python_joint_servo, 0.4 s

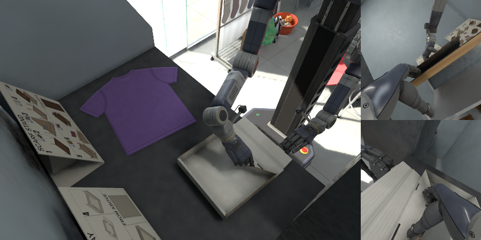R joints -24 47 2 42 37 -82 -64, 497 104 773, -20 2 -98, 6 100 0, 73, tips 16 -14 122, 15 105 124, 6 44 75, -10 40 66, -21 39 60. L joints 13 -41 0 82 -21 53 13, 314 180 727, 82 -4 -57, -57 4 -82, 96, tips 15 12 123, 21 -106 124, 4 -106 125, -12 -107 122, -28 -104 103. Torso joints 559. Base. Camera 970 356 1738, -34 -47 -82, -77 64 -4
right.servo_j([-0.416, 0.818, 0.042, 0.727, 0.639, -1.432, -1.113])
right.gripper.move(0.073)
right.move_thumb(0.016, -0.014, 0.122)
right.move_index(0.015, 0.105, 0.124)
right.move_middle(0.006, 0.044, 0.075)
right.move_ring(-0.010, 0.040, 0.066)
right.move_little(-0.021, 0.039, 0.060)
left.servo_j([0.235, -0.715, -0.008, 1.430, -0.360, 0.926, 0.224])
left.gripper.move(0.096)
left.move_thumb(0.015, 0.012, 0.123)
left.move_index(0.021, -0.106, 0.124)
left.move_middle(0.004, -0.106, 0.125)
left.move_ring(-0.012, -0.107, 0.122)
left.move_little(-0.028, -0.104, 0.103)
torso.move(0.559)
base.move(0.000, 0.000, 0.000)

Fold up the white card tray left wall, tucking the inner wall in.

right.servo_j([-0.415, 0.815, 0.044, 0.709, 0.641, -1.420, -1.129])
right.gripper.move(0.058)
right.move_thumb(0.011, -0.008, 0.124)
right.move_index(0.014, 0.107, 0.123)
right.move_little(-0.021, 0.039, 0.059)
left.servo_j([0.231, -0.668, -0.024, 1.440, -0.364, 0.866, 0.232])
left.move_middle(0.004, -0.107, 0.125)
left.move_ring(-0.012, -0.107, 0.121)
left.move_little(-0.028, -0.104, 0.102)
